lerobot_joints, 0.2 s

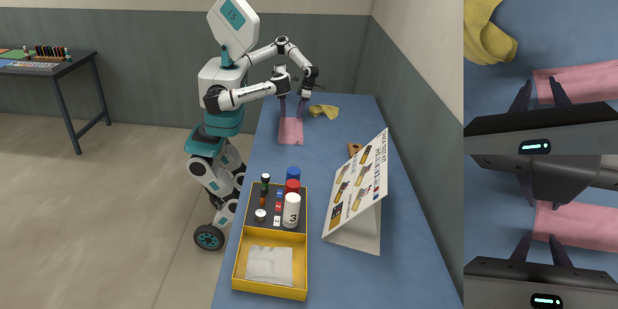R joints 104 -15 -96 85 -85 83 -84, 353 156 41, 15 1 -99, 6 -100 0, 46. L joints 112 34 -116 96 -65 80 58, 440 165 34, -15 -1 -99, 6 -100 0, 47. Torso joints 279. Base. Camera 414 -1517 888, -18 80 -57, 98 21 -1
{"right_j1.pos": 103.9, "right_j2.pos": -14.6, "right_j3.pos": -95.6, "right_j4.pos": 85.3, "right_j5.pos": -84.6, "right_j6.pos": 83.2, "right_j7.pos": -83.9, "right_grip.pos": 36, "left_j1.pos": 112.5, "left_j2.pos": 33.6, "left_j3.pos": -116.1, "left_j4.pos": 96.1, "left_j5.pos": -64.7, "left_j6.pos": 80.4, "left_j7.pos": 57.9, "left_grip.pos": 36, "t1.pos": 279.4, "forward.pos": 0.0, "left.pos": 0.0, "turn_left.pos": 0.0}

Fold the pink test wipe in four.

{"right_j1.pos": 103.7, "right_j2.pos": -15.0, "right_j3.pos": -95.8, "right_j4.pos": 84.7, "right_j5.pos": -84.8, "right_j6.pos": 83.0, "right_j7.pos": -84.0, "right_grip.pos": 36, "left_j1.pos": 112.4, "left_j2.pos": 33.5, "left_j3.pos": -116.1, "left_j4.pos": 96.1, "left_j5.pos": -64.7, "left_j6.pos": 80.3, "left_j7.pos": 57.9, "left_grip.pos": 36, "t1.pos": 279.5, "forward.pos": 0.0, "left.pos": 0.0, "turn_left.pos": 0.0}
